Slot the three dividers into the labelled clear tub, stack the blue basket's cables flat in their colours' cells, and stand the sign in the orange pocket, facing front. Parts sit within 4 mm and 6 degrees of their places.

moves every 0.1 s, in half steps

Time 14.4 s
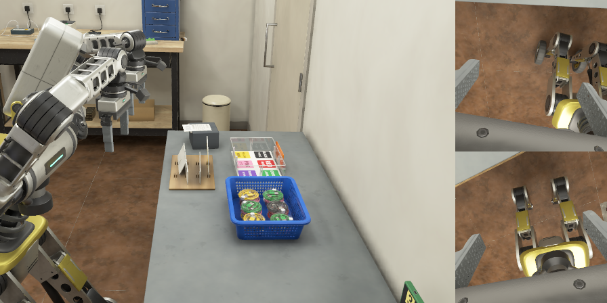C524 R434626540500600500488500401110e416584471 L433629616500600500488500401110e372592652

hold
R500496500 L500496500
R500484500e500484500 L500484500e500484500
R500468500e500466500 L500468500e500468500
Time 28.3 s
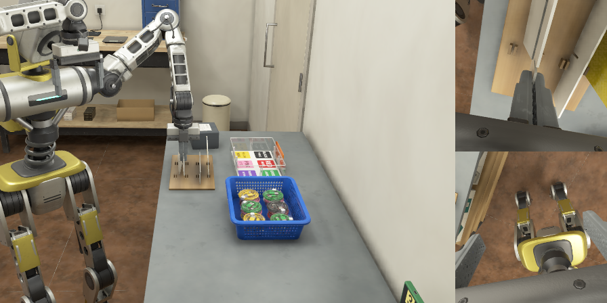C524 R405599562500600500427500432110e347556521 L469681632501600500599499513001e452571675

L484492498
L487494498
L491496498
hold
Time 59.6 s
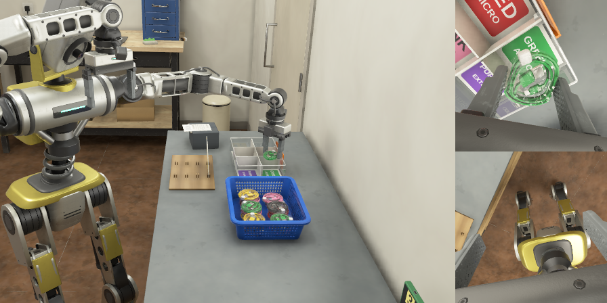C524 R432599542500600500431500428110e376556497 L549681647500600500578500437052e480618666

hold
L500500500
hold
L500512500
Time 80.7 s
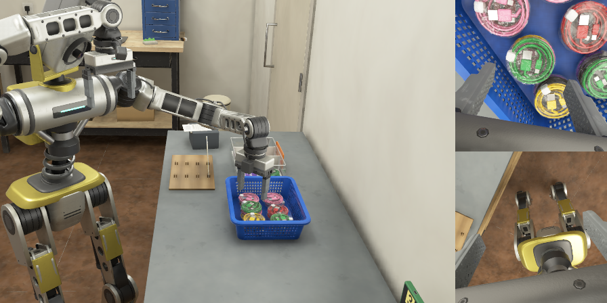C524 R431599542500600500431500427110e376556497 L528679570500600500578500437077e493639632

L502500501
hold
L500506500
L499524502
L499540502
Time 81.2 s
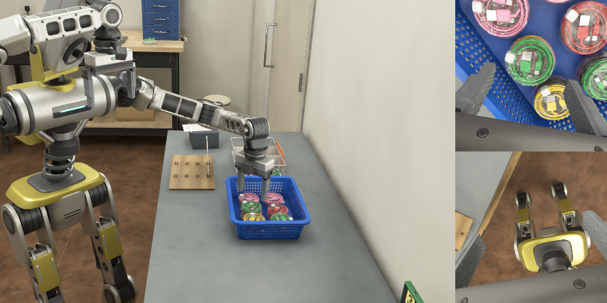C524 R431599542500600500431500428110e376556497 L528681570500600500578500437077e493639632

L500546503
L499544502
L499540502
L500532500
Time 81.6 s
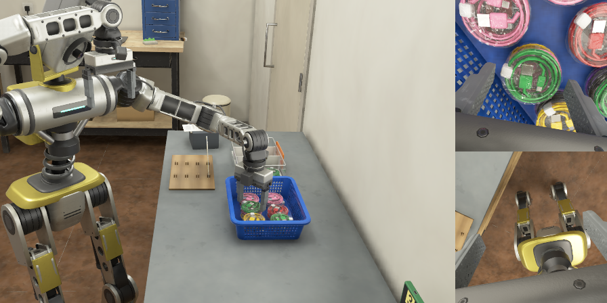C524 R431599542500600500431500428110e376556497 L527691571500600500578500437077e491642633

L500516500
hold
L500500500
L500500500500500500475
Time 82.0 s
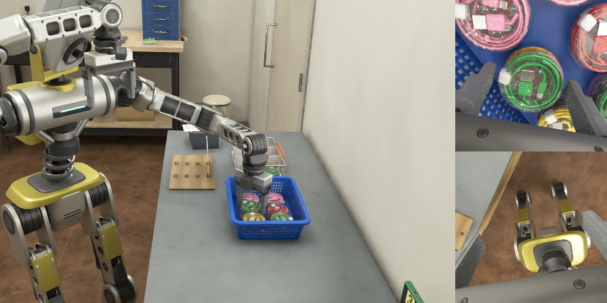C524 R431599542500600500431500428110e376556497 L528693571500600500578500437077e491643633

hold
hold
L500500500500500500497
hold
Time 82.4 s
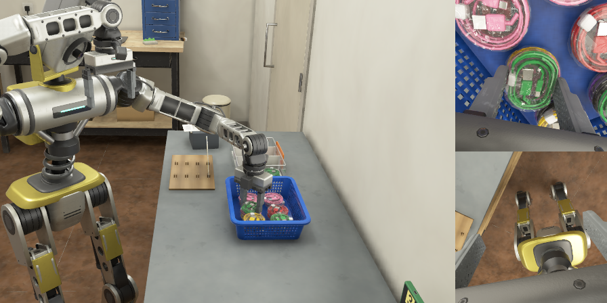C524 R431599542500600500431500428110e376556497 L528693571500600500578500437050e491643633

hold
hold
hold
L500470500
L502440501
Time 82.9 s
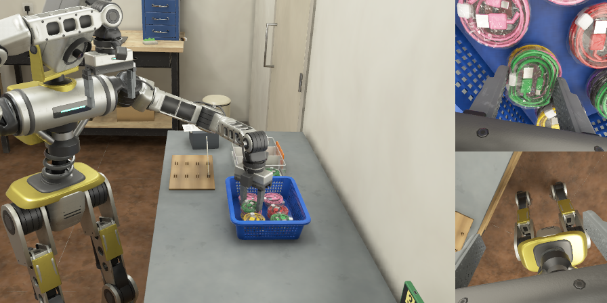C524 R432599542500600500431500428110e376556497 L528688571500600500578500437050e491642633

L505424516
L508430536
L519456566
L526482589
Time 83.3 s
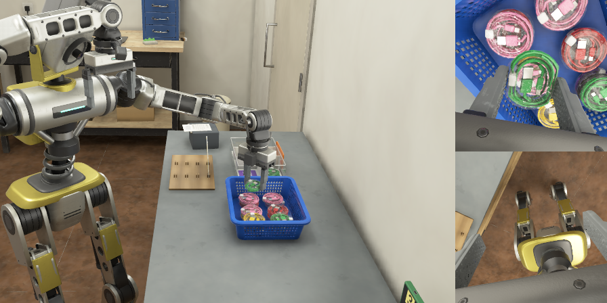C524 R431599542500600500431500428110e376556497 L530677579500600500578500437050e492636639

L528498603
L529502606
L529502606
L530502604
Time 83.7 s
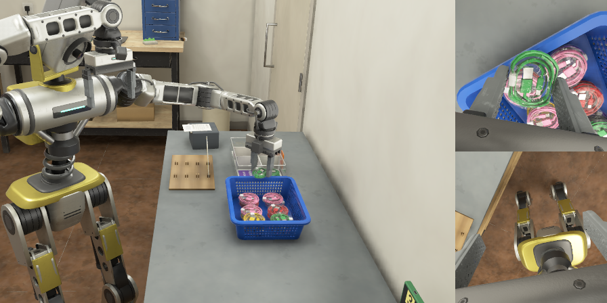C524 R431599542500600500431500428110e376556497 L537677604500600500578500437050e488629654

L530502604
L530502604
L530500604
L530500604
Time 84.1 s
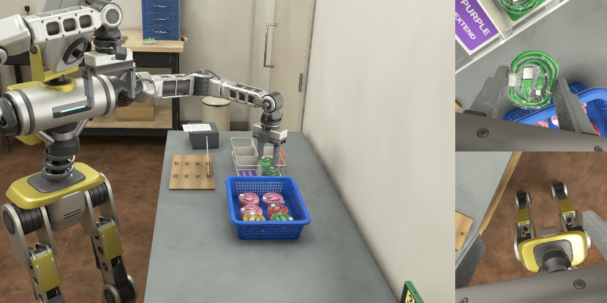C524 R431599542500600500431500428110e376556497 L544677627500600500578500437050e483620663

L530502604
L528504597
L521512573
L511522546
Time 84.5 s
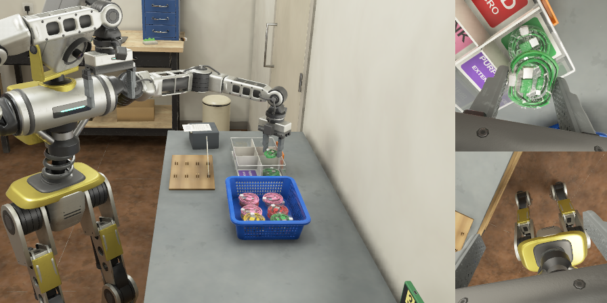C524 R431599542500600500431500428110e376556497 L549679645500600500578500437050e481617666

L505516521
hold
hold
hold
hold
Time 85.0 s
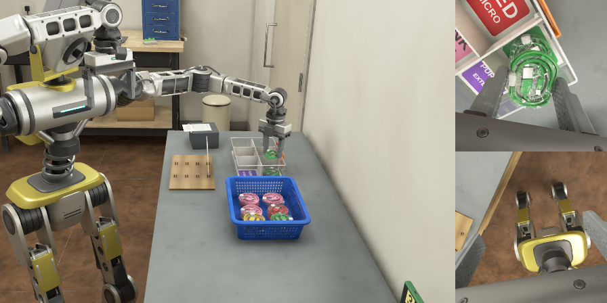C524 R431599542500600500431500428110e376556497 L550680647500600500578500437050e481617666

L502520501500502500500
L502542501
L500554500
L500554500
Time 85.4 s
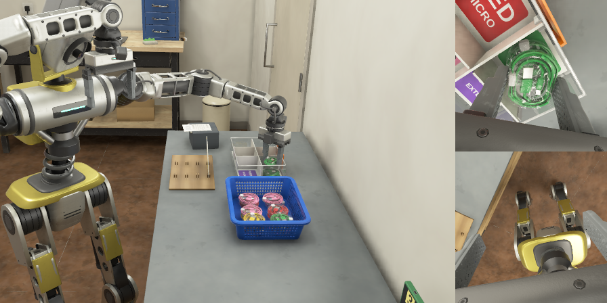C524 R432599542500600500431500428110e376556497 L550688647500600500577500436050e481620665

L500548500501500498500
L500534500501500498515
L499516502
L500504500
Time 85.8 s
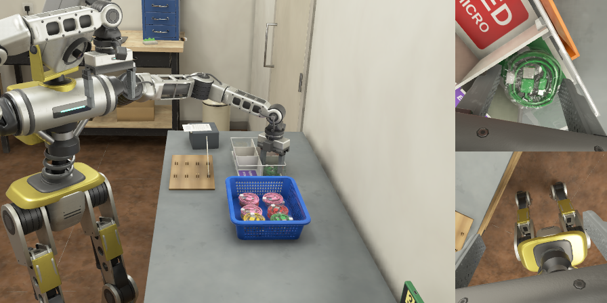C524 R431599542500600500431500428110e376556497 L550695647500600500577500437065e482623664

hold
hold
L500500500
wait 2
L500484500
L500464500
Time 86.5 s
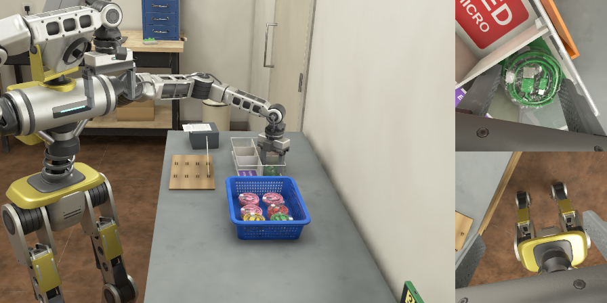C524 R431599542500600500431500428110e376556497 L550695647500600500577500436065e482622664

L500442500
L501432496
L501432476
L500442453500500500512
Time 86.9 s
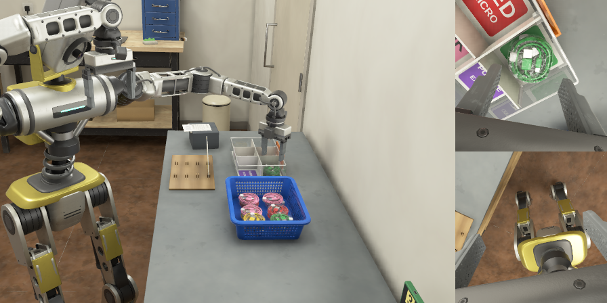C524 R431599542500600500431500428110e376556497 L550681645500600500577500437065e481618666

L500468423
L501492401
L501502391
L501502391
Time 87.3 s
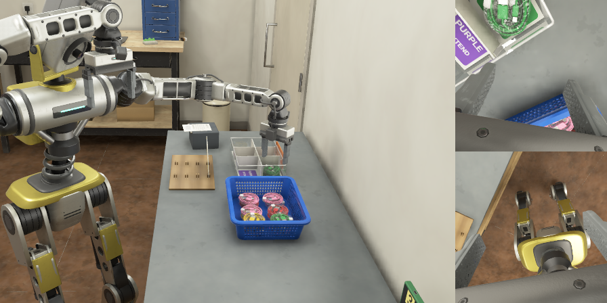C524 R432599542500600500431500428110e376556497 L550676625500600500577500437077e486625658

L499502393
L498502392
L499502390
L501502391
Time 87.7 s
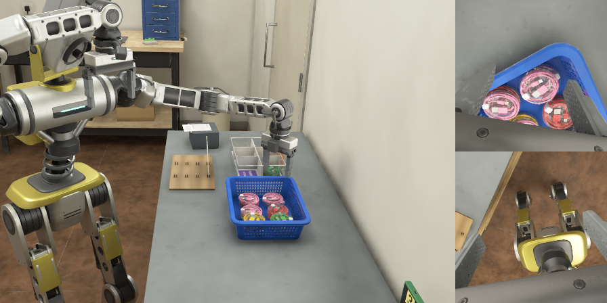C524 R431599542500600500431500428110e376556497 L549677601500600501577500437077e492632644

L499504393
L499502393
L501502391
L501502391
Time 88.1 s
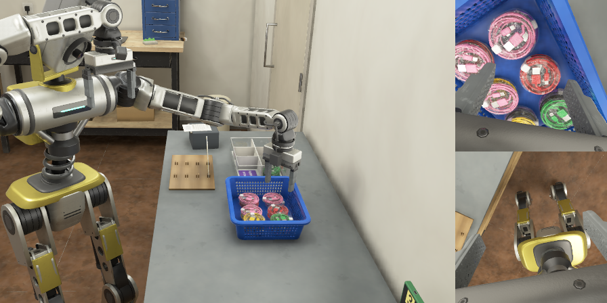C524 R431599542500600500431500428110e376556497 L549677578500600501577500437077e496634625

L499502393
L500502398497500500500
L499506420
L500510446
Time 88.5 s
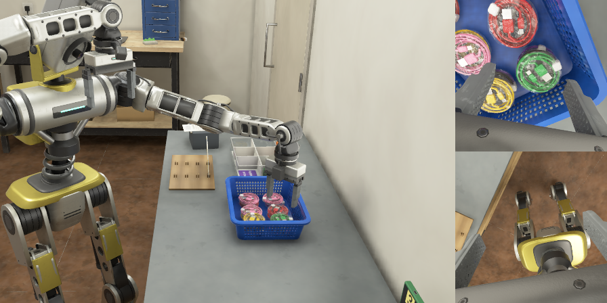C524 R431599542500600500431500428110e376556497 L549678557499600500577500437077e496631605

L500508473
L500504493501500498500
hold
hold
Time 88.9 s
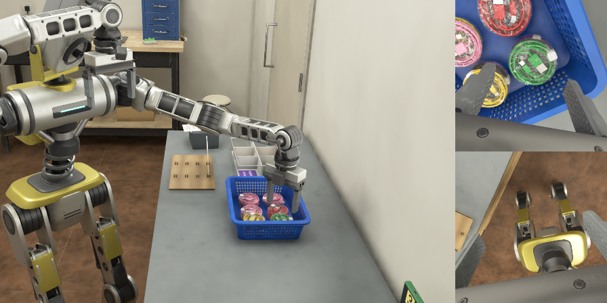C524 R431599542500600500431500427110e376556497 L549679553500600500577500437077e495631601

L503518500
L504536498
L503546500
L500546500
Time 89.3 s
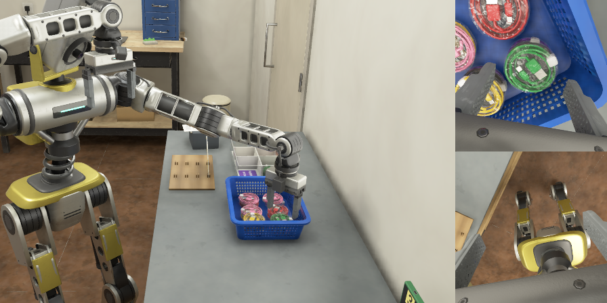C524 R431599542500600500431500428110e376556497 L549685553500600500577500437077e494632599

L500542500
L501534498
L500520500
L500506500
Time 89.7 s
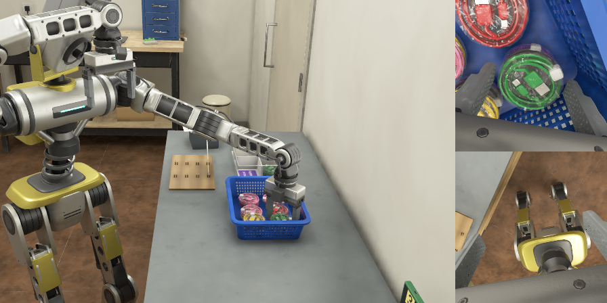C524 R431599542500600500431500428110e376556497 L549692553500600500577500437077e493635598

hold
L500498500498500499475
hold
hold
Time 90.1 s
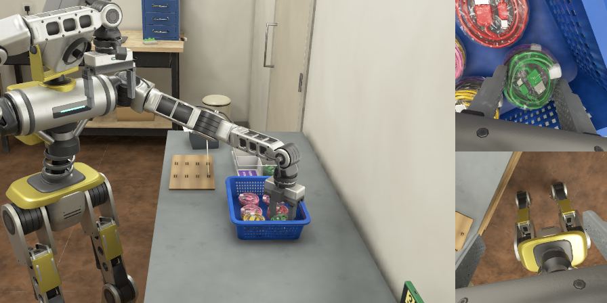C524 R431599542500600500431500428110e376556497 L549693553501600500577499437052e493635599

hold
hold
hold
L500470500
L500438503
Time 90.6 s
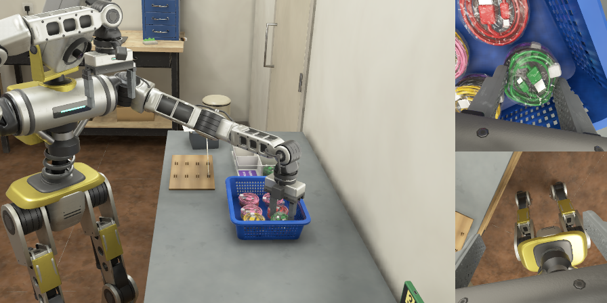C524 R432599542500600500431500428110e376556497 L550688553501600499577499437052e494634600

L501424518
L499430542e512492544
L500456574500500503500
L501488600
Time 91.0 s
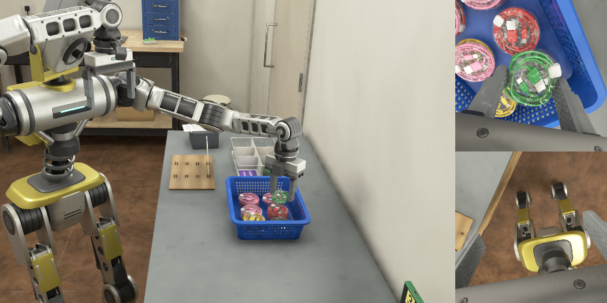C524 R431599542500600500431500428110e376556497 L550676565500600500577500437052e496632610

L500502612
L498502610
L498500610
L500502612
